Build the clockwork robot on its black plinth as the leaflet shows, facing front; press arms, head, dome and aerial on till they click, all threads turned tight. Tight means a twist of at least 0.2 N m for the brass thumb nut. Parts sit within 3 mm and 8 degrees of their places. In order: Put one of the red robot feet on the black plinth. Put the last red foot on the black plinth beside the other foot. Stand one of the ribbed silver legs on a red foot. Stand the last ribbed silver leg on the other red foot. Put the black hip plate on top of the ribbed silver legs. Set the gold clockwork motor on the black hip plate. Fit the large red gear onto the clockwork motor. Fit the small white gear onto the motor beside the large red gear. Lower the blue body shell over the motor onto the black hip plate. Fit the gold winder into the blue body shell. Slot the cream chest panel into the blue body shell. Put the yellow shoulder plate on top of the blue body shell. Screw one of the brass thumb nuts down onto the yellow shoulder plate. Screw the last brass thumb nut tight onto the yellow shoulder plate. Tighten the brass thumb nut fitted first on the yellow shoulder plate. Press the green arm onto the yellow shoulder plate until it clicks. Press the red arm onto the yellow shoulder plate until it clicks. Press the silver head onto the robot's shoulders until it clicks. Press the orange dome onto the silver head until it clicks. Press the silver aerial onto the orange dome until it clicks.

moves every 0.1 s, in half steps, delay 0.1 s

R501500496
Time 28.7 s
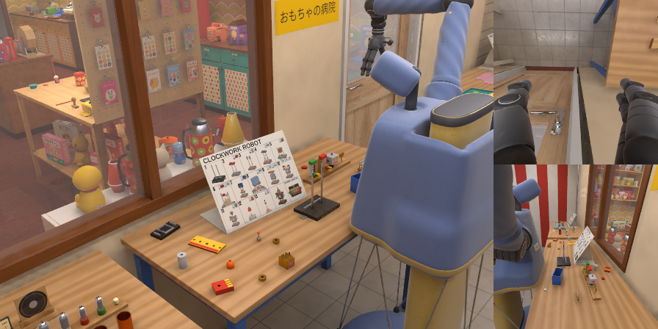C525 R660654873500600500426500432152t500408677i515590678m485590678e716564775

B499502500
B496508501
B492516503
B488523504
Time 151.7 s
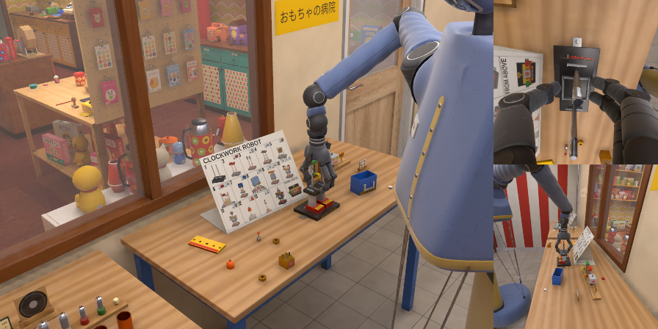C525 R561718674502600501570500428052t500462677i515536678m485536678e643572699

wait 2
R498502498t500510498i500492499m500492499
Rt500501500i500499500m500499500
Rt500498500i500501500m500501500
Rt500497500i500502500m500502500
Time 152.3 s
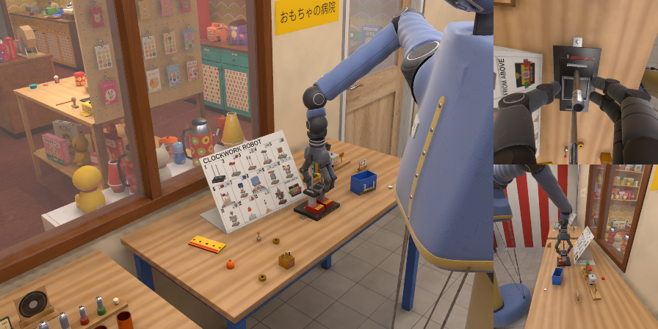C525 R561718674502600502570500428053t500461677i515537678m485537678e643572699

R500500498t500497500i500503500m500503500
Rt500493500i500508500m500508500
Rt500492500i500510500m500510500
hold
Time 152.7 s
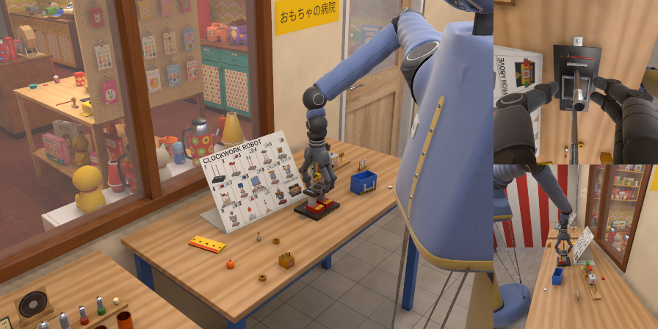C525 R560719674502600502570500428065t500455677i515543678m485543678e643572699

Rm500504500
R502500498
hold
hold
hold
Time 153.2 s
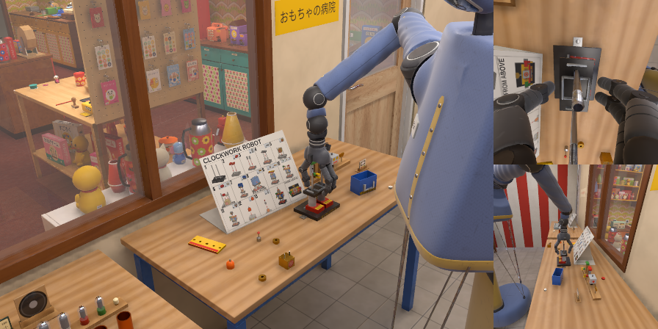C525 R561718674502600502570500428075t500450677i515548678m485548678e643571699

R500480498e517500498
R500460498
R501448496
R503446497
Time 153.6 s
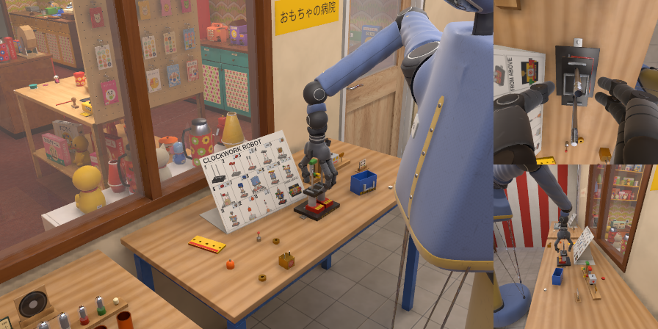C525 R561711674501600502570500428075t500450677i515548678m485548678e648570698

R500454498
R500468500
R500486498
R500496498
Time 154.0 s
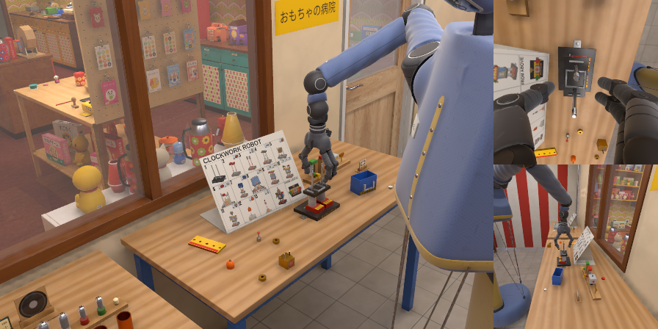C525 R561704674501600501570500428075t500450677i515549678m485548678e651568697

R500500498
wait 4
R498502498
hold
hold
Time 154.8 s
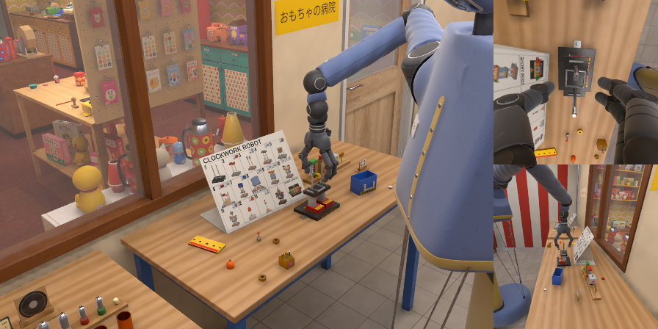C525 R560704674502600501570500428075t500450677i515549678m485548678e650568697

hold
B500499499
B499495495
B497489490
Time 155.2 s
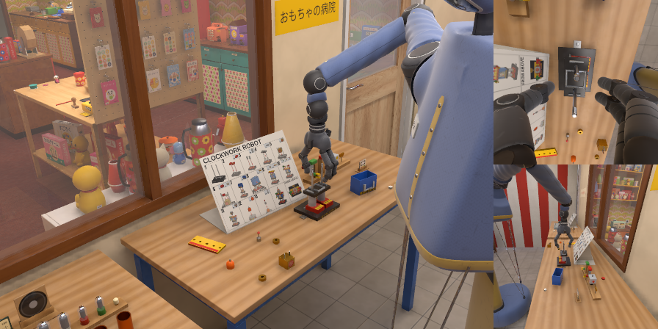C525 R562704675502600502569500428075t500450677i515549678m485548678e652569698

B496484485
B494479479
B493474475
B492470471
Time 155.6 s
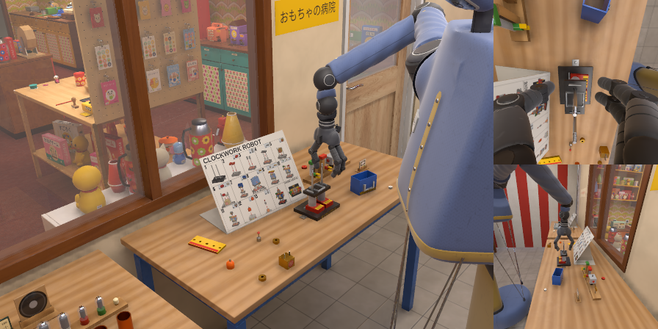C525 R576704688502600501565500424075t500450677i515549678m485548678e667568706

B491467468
B490464465
B489463463
B489462462
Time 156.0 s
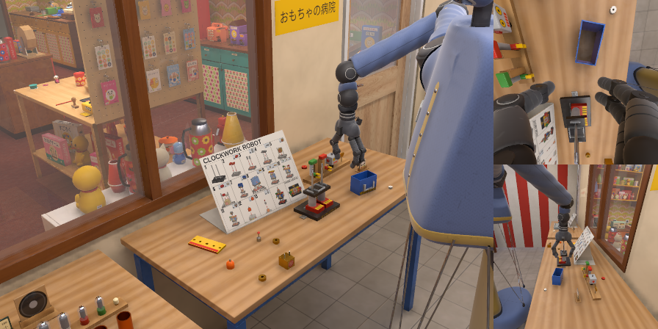C525 R601704708502600501556500417075t500450677i515549678m485548678e694568716

B489461462
B489461463
B490463464
B491466466
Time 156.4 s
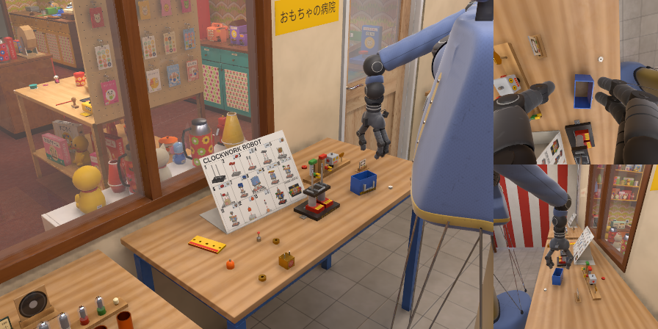C525 R628704725502600501548500412075t500450677i515549678m485548678e718568722

B491468469
B492472473
R500500498 B494476477
B495481482
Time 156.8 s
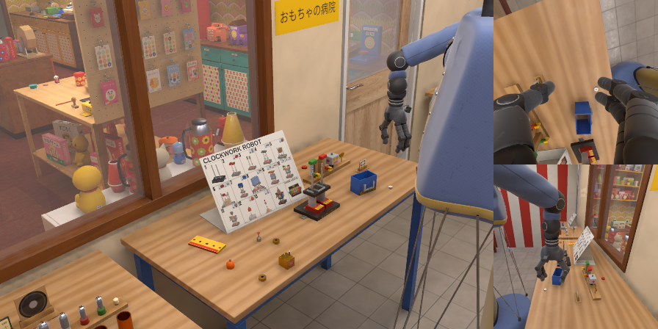C525 R653704737502600501539500408075t500450677i515549678m485548678e743568727

B496487487
B498492492
hold
hold
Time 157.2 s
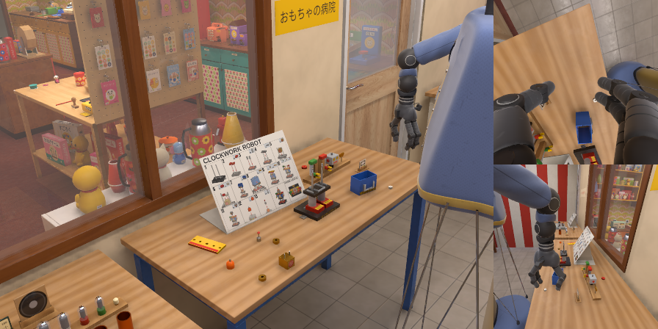C525 R663704742502600501536500407075t500450677i515549678m485548678e755568728

hold
hold
hold
hold
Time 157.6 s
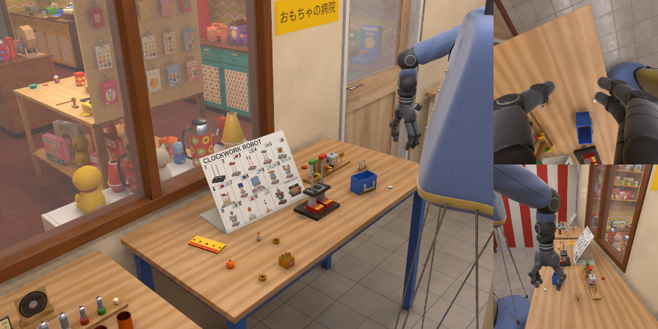C525 R663704742502600501536500407075t500450677i515549678m485548678e755568728

R497500497
R493502494
R489502494500500502500
R485502495
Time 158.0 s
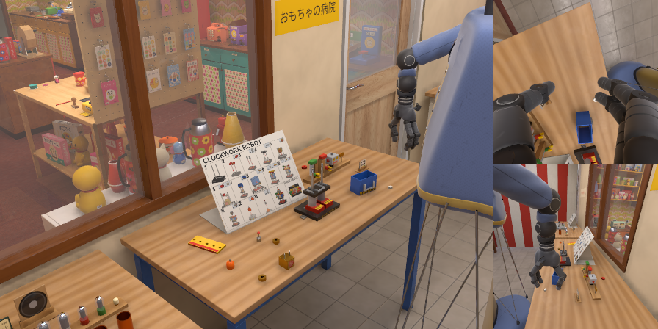C525 R662704741502600501536500407075t500450677i515549678m485548678e754569729

R481504494498500502500
R477504491498500502500
R472504488497500503500
R468506487
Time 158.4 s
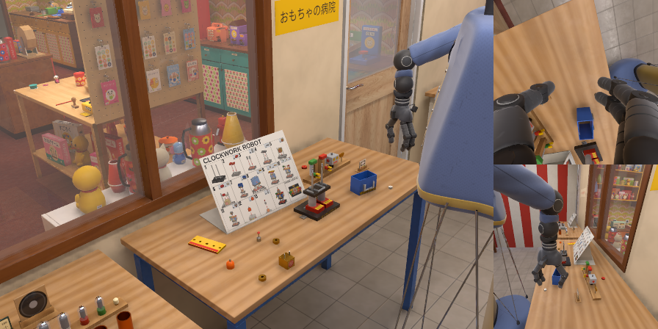C525 R656705740500600499536499407075t500450677i515549678m485548678e751571731

R464506486497498503500
R460504485497498503500
R456504484497500503500e478522516
R453506482497500505500
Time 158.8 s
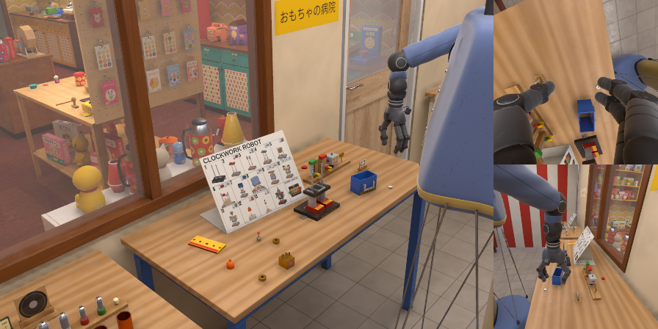C525 R647706737497600497537498407075t500450677i515549678m485548678e746574735

R449504481495498505500
R447504478495498505500
R443504477497498505500
R442502475495500505500
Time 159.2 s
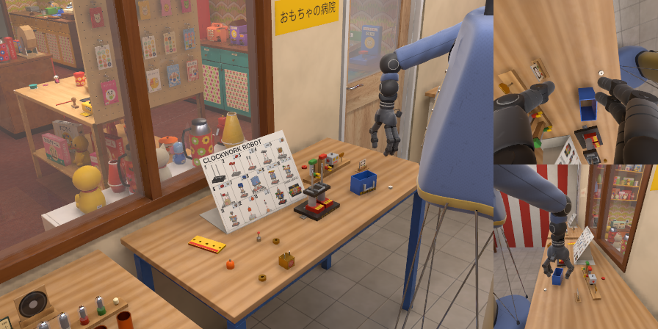C525 R637707733494600493538496408075t500450677i515549678m485548678e740577738

R438500472495500505500
R435500469495498505500
R433500469495496505500
R431498469495498505500
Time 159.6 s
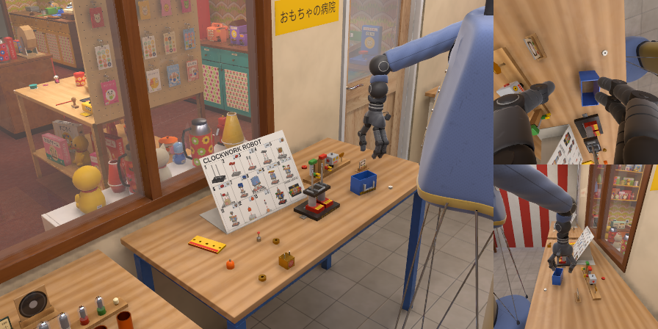C525 R621707727491599489540494408075t500450677i515549678m485548678e728583744

R428494464495498505500
R428492462495498505500e444512521
R427492460495496505500e438506521
R425490457495496505500e437508519
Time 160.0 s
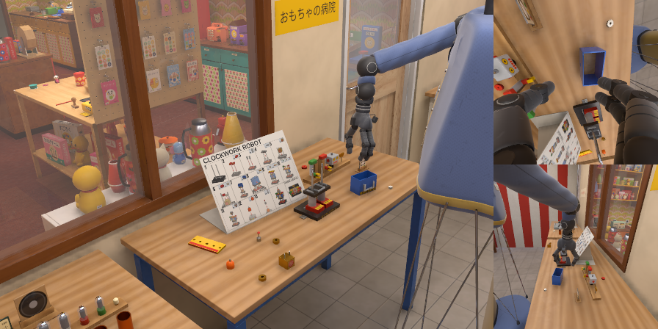C525 R604705719488598485542491409075t500450677i515549678m485548678e714586749

R422488452493496505500e435508519
R425486451493496505500e433506516
R425482451495496505500e432506514
R425482449495496503500e430502513
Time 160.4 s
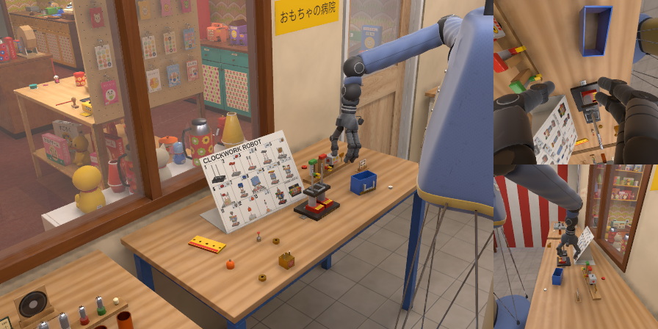C525 R589703710486597480544488411075t500450677i515549678m485548678e702588752

R426480447495496503500e428502511
R428478445495496503500e426498509
R430476444495496503500e427496507
R431476442495496503500e425494504
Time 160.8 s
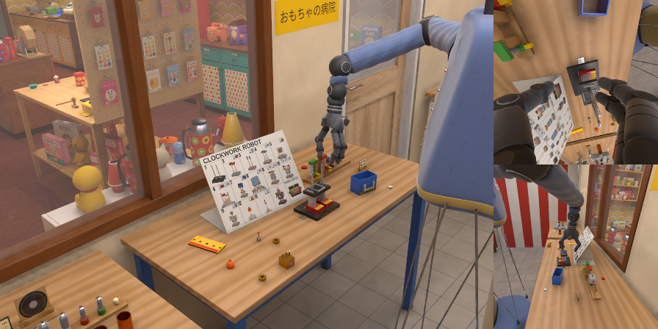C525 R570698698484596476548486413075t500450677i515549678m485548678e680588755

R432474438495496503500e420490501
R436472437496494501500e416486500
R410462423494500507500m500505501e411482497
R501500494500502498500t500501500i500498501 B500500501
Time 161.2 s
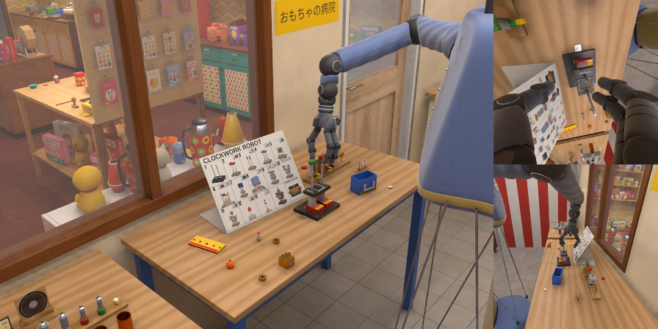C525 R566696693488596475554485417072t500450677i515549678m485542677e670586755

Ri500498500m500507501
hold
Rm500500499
Rm500498500
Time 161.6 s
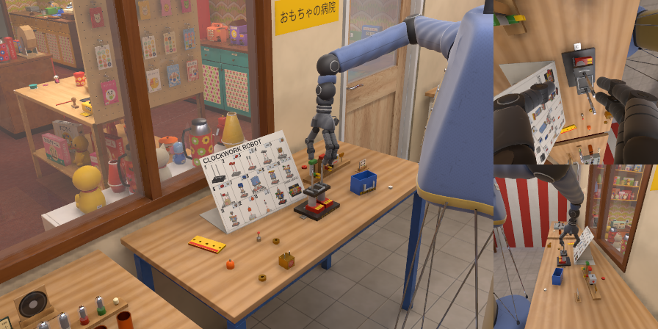C525 R565695691489596475554485417074t500451677i515547678m485549678e668586755

R504494499t500505500i500495500m500501500
R503470495m500501500
R504448491t500505500i500495500m500501500
R501434484t500505500i500495500
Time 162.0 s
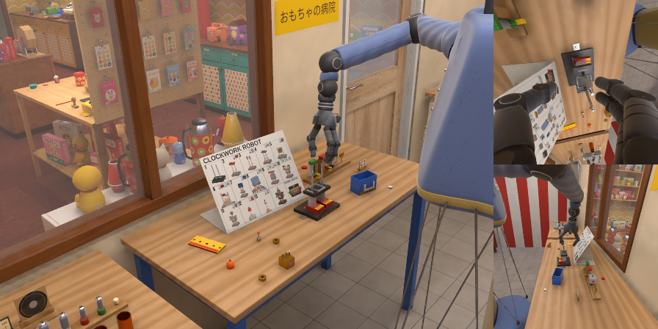C525 R566691691488596475553485416068t500455677i515543678m485549678e671585755

R493438468502500498500t500505500i500495500
R477462436504498499500t500506499m500495500e439480499
R463490406505496497500t500501499i500499500m500499500e401490493
R456516390507496497500t500501500i500499500m500492500e372506486
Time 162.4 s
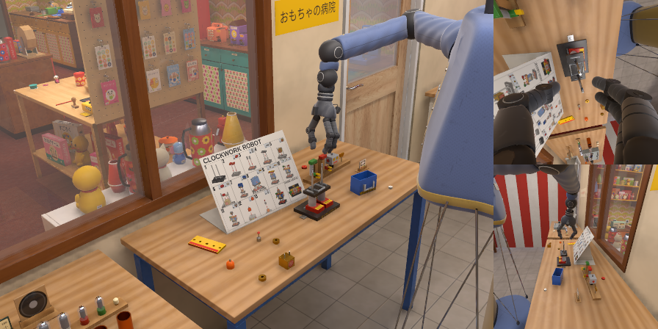C525 R561681679489597477553486417058t500461676i515538678m485546678e659580755

R456532384507494497500m500495500e362518476
R458538384507494497500m500495500e358520467
R459540387508494500500m500495500e361522460
R462544391508494500500t500509498i500494499m500494499e365530450
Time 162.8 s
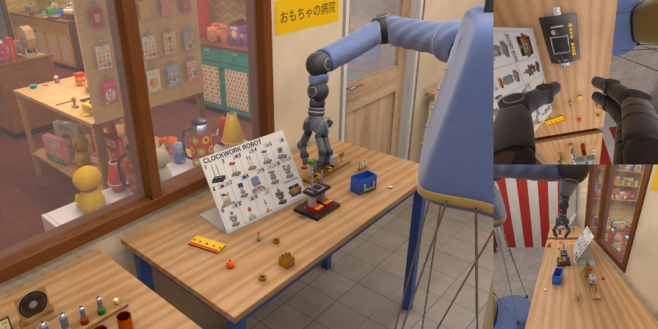C525 R553688657492598482556489418056t500461677i515537678m485541678e635583750

R462540393509494498500t500499500i500500501m500497500e362522439
R462542393509494498500t500498500i500501500
R460542393509494498500
R461540395509494498500
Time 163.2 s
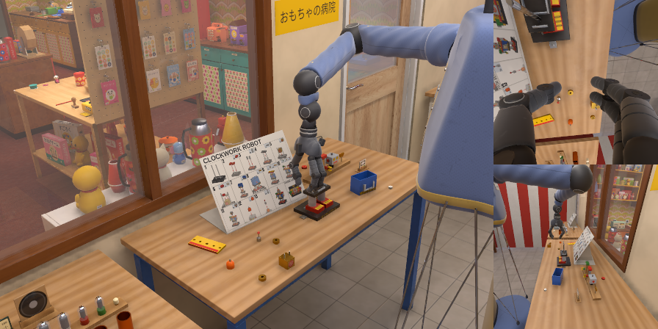C525 R542698631495599489560494420053t500462676i515537678m485538678e596591732

R462542393507494497500i500501500e383526407
R462542393507494497500
R460542391509494498500
R461544389508496500500
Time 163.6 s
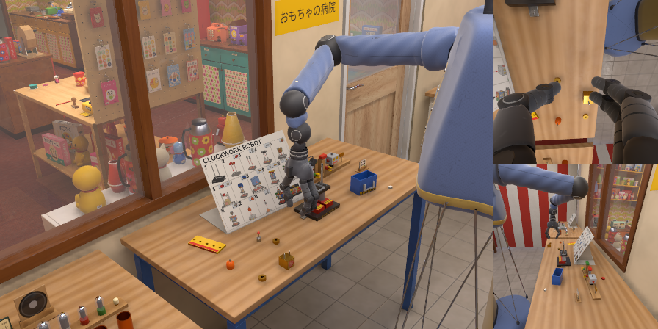C525 R533708608498600495564497423053t500462676i515537678m485538678e570597709

R462546391506496499500
R465546404504496499500e427512394
R472548422504496499500e434476406
R483544445e449462423
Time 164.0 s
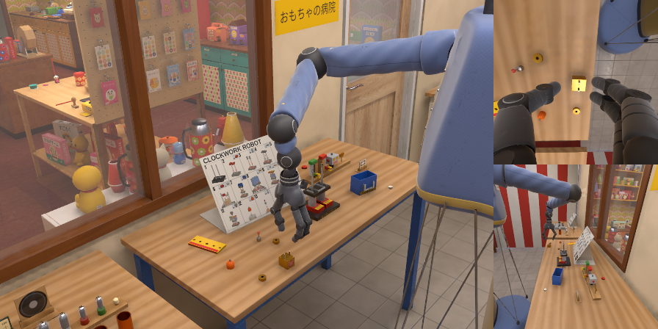C525 R526717590500600499566499425053t500461676i515537678m485538678e557601690

R490536469e471476453
R497526487500500502500e490494481
R498512498e499504496
hold
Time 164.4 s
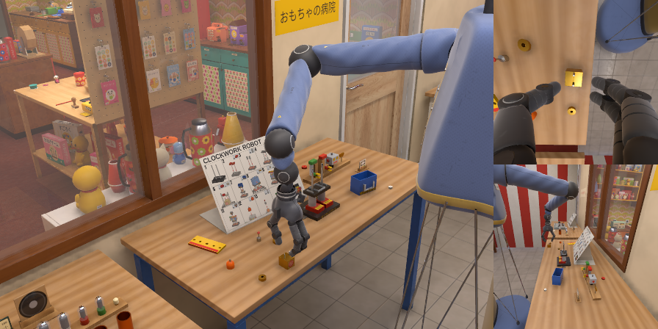C525 R523724584500600500566500425053t500461676i515537678m485538678e549596678

R502500500500500500500
R502500498
hold
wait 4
R502502500
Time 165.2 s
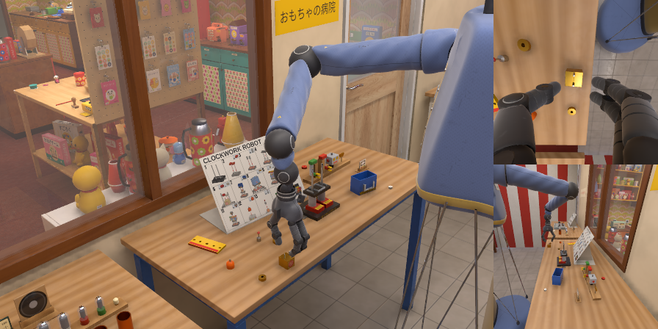C525 R523724584500600500566500425053t500461676i515537678m485538678e549596678

hold
hold
hold
R500518502
R497536505
